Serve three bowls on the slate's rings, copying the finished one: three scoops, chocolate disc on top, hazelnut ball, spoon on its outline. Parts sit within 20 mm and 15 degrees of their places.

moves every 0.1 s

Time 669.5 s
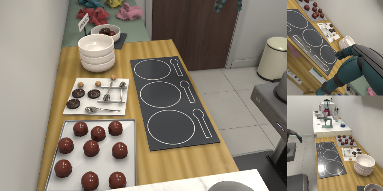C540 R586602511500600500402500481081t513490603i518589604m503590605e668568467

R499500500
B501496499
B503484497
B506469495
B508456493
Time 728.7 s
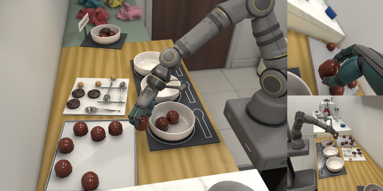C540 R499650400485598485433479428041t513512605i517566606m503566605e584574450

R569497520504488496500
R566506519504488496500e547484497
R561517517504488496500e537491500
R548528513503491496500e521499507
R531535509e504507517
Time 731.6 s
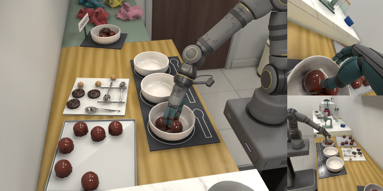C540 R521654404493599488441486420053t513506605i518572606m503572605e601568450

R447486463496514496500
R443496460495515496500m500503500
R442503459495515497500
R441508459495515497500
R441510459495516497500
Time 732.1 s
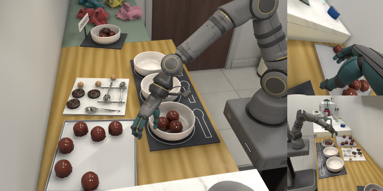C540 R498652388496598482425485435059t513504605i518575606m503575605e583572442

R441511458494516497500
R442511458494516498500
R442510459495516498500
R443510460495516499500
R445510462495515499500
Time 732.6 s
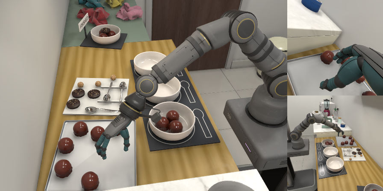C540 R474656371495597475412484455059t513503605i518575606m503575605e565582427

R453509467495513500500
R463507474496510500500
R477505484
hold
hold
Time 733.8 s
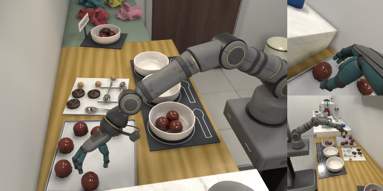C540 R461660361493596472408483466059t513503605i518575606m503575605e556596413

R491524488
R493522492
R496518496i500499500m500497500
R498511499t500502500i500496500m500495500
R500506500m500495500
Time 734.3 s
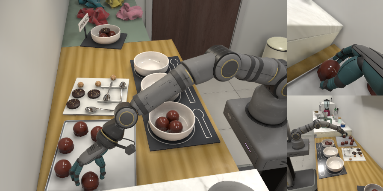C540 R458668358493596472408483466058t513503605i518575606m503574605e553603410

Ri500496500m500495500
Rt500502500i500496500m500495500
Ri500496500m500495500
Rt500502500i500496500m500495500
Rt500503500i500495500m500495500
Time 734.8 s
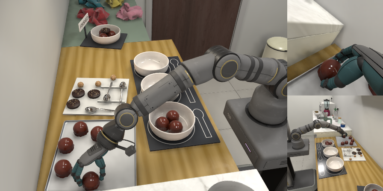C540 R458669358493596472408483466048t513506605i517568606m503566605e553603410

Ri500495500m500495500
Rt500498500i500495500m501500500
Rt500499500i500499500m500499500
Rt500504499i500498499m500499499
Rt500508499i500497499m500497499
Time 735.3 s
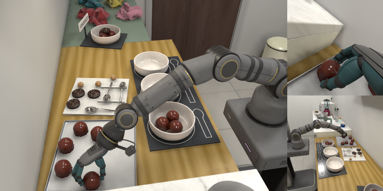C540 R458669358493596472408483466045t513505605i518564606m503563605e553603410

R501496502500501500500
R502489505500502500500t500508500i500495500m500496500
R506484514500505500500i500494500
R512481526500510500500
R519482539500515500500i500495499m500496499
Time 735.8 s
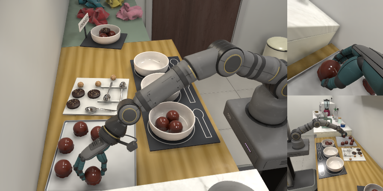C540 R460665361491596472406483471042t513507605i518562606m503562606e556597411

R524483549500520500500
R527485555500523500500
R528486558500524500500
R529487559500524499500
R529488559500524499500
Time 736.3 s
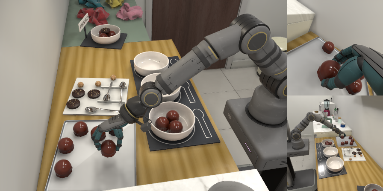C540 R470659383483596476402482500041t513507605i518561605m503561605e569580412

R529488559500525500500
R529488559500525500500
R528487559500525500500
R528488559500524499500
R528488559501524499500
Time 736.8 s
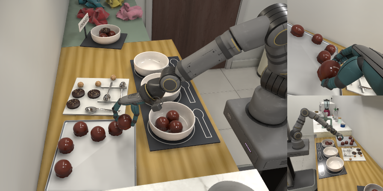C540 R482655407476595483408483534041t513508605i518561605m503561605e584572406

R528488558501524500500
R527487558501525500500
R527487558501525500500
R527487558501525500500
R527487558501524500500
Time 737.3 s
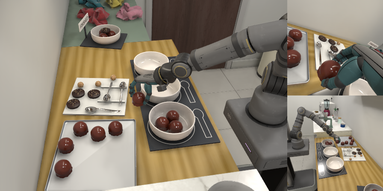C540 R493651429472596491422483561041t513508605i518561605m503561605e593572397

R527491558501524500500
R527497557501524500500t501508500
R525508553501523500500
R522522547500521500500
R517534536500516500500
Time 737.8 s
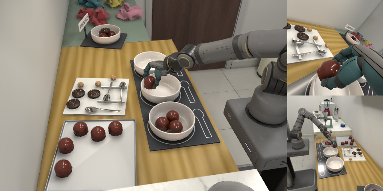C540 R505651454471596502449483585041t513508605i518562605m503561605e591577390

R510540522
R505538511
R502531504
R500521501
R500512500
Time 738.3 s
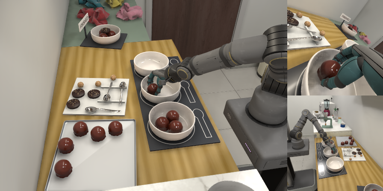C540 R508665460471596504457483588041t513508605i518562605m503561605e582580393

Rt500504500i500498500m500499500
R500502501t500499500i500499500m500499500
Ri500501500m500501500
Rt500498500i500502500m500502500
R499500500t500498500i500503500m500503500
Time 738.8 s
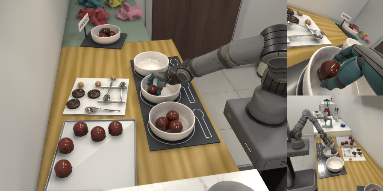C540 R508667460471596504456483588044t513506605i518563605m503562605e581580394

Rt500497500i500503500m500503500
Rt500496500i500508500m500509500
Rt500499500
Rt500502500
Rt500504500
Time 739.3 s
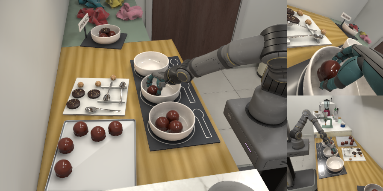C540 R508667459471596504456483588055t513503605i518571605m503571605e581580394

Ri500501500
hold
hold
hold
R500493501
R500484500
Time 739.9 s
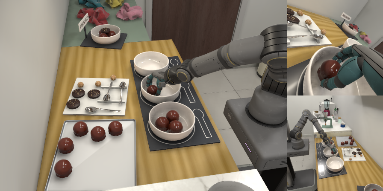C540 R508666460471596504456483588053t513506605i518572605m503572605e581580394

R498472497
R494465491500498499500
R485465480500493496500
R476471468500487493500t500497500i500503500m500503500
R469482458500483491500
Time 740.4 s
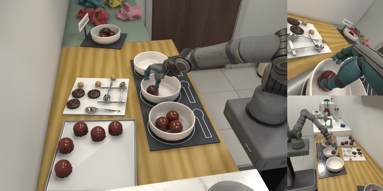C540 R505655456473596503452484586053t513506605i518572605m503572605e587579389

R465491452500481491500e496504498
R464499450500480491500e490506499
R463503449501480490500e486508500
R463506449501480490500e482510501
R464508449502480490500
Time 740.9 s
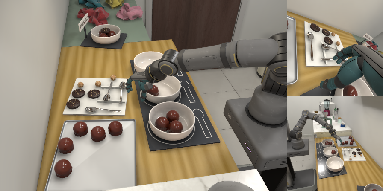C540 R489653433488599498427492568058t513504605i518575605m503575605e583582389

R465510451502480491500
R467511453502481492500
R474513463502485494500
R482515474501490496500
R490512486
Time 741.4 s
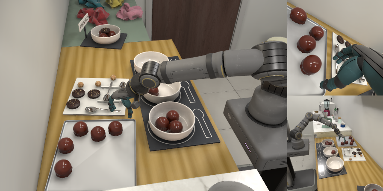C540 R477658416500600500413499549058t513504605i518575605m503575605e575588389

hold
R498502499500499500500
hold
hold
hold
R496505495
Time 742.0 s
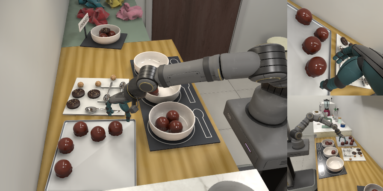C540 R476660414500600500412500547058t513504605i518575605m503575605e574589389

R493510490
R490517487
R490520488
R493520491
R496517495t500501500i500498500m500497500
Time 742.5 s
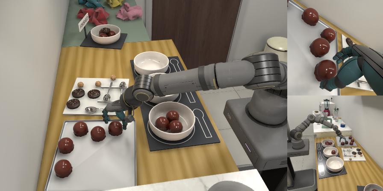C540 R473666410500600500412500547058t513504605i518575605m503575605e571595387

R499511499t500504500i500495500m500495500
hold
R500502501t500504500i500495500m500495500
Rt500503500i500495500m500495500
Rt500503500i500495500m500495500
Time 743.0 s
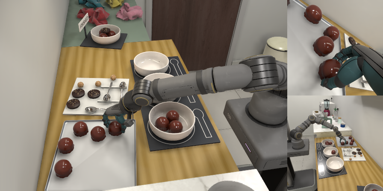C540 R473669410500600500412500547049t513508605i518569605m503569605e570596387

R500500500t500503500i500495500m500495500
Rt500499500i500500499m500497500
Rt500503500i500498500m500499500
Rt500507499i500497499m500499499
Ri500496500
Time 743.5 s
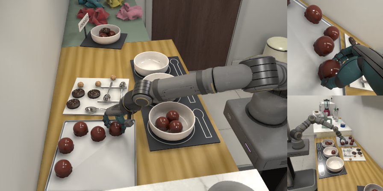C540 R473669409500600500412500547045t513508605i518566605m503565606e570596386

Rt500508499i500495499m500497499
Ri500494500
R500495501m500496500
R501487502
R505478509
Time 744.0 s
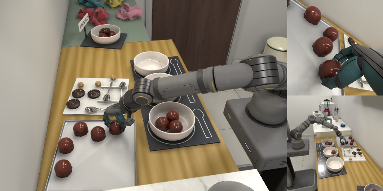C540 R473667410500600500412500547042t513510604i518564605m503564605e570596387

R513473519
R523472532
R532474543
R538477551
R541481555e526463527
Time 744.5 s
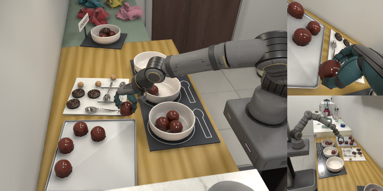C540 R484656424500600500412500547041t513510604i518564605m503564605e578583392

R543484556e526466530
R543485556e526468533
R542485556e527471536
R542485557e528474538
R542489557e528478539
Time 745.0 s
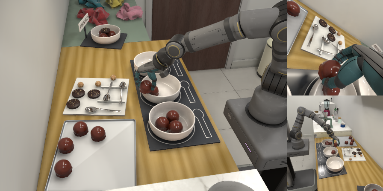C540 R502650447499600500412499547041t513510604i518564605m503564605e589570406

R543495557e527482540
R540507553e521488539
R534521545e510493535
R525532534e497499527
R515538521500500500500e486503520
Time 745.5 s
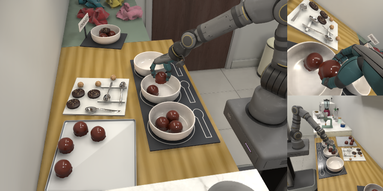C540 R516656466500600500411500546041t513510604i518564605m503564605e596565422

R507538511
R503532505
R502522502
R501513501
Rt500504500i500498500m500499500
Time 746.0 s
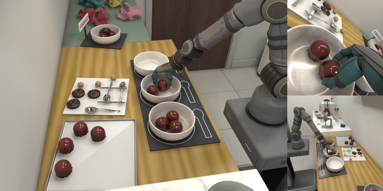C540 R518667468500600500412500547041t513510604i518564605m503564605e591566428

Rt500501500i500499500m500499500
R499501500t500499500i500501500m500501500
Rt500498500i500502500m500502500
Rt500498500i500503500m500503500
Rt500497500i500503500m500503500
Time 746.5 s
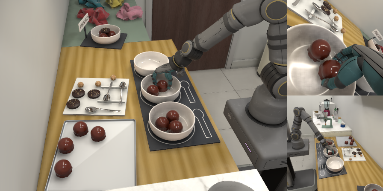C540 R517667468500600500412500547046t513508604i518567606m503567606e590566429

Rt500496500i500506500m500506500
Rt500498500
Rt500501500
Rt500501500
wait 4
R500491500
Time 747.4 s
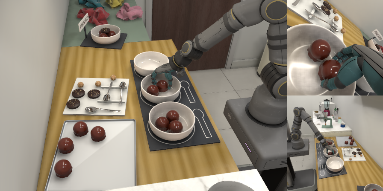C540 R517667468500600500412500547053t513506604i518572606m503572606e590566429

R498482498500499500500
R492471491500497500500
R484467483501493501500
R472471470501488502500
R462478459501483503500t500498500i500503499m500503499
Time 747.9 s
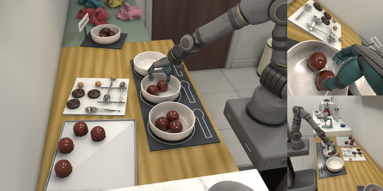C540 R513657463499600500409498540053t513506604i518572606m503572606e594565423

R455488450501480504500
R452494447501479504500t500498500i499503500m500503500
R452498446501478505500
R452500446500478505500
R452500446500478505500
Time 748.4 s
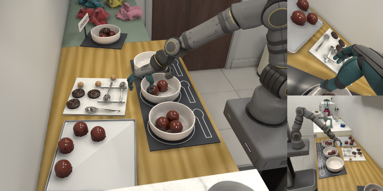C540 R494654442493600501401493512059t513504604i517576605m503575605e586568421

R451501446499478505500
R451501446499478505500e467519494
R451501446499479505500
R451502447499479505500
R454504449498480505500
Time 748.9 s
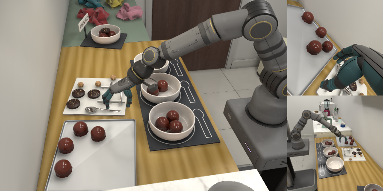C540 R473654420487599498403487481059t513504604i517576605m503576605e573576418

R462509459498483504500
R473512471498488503500
R484510484
R492506493
R497502498500499501500
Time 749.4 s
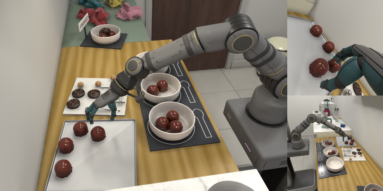C540 R462658408484599494407483466059t513504604i517576605m503576605e564584418

hold
hold
hold
R496506496
R493513491
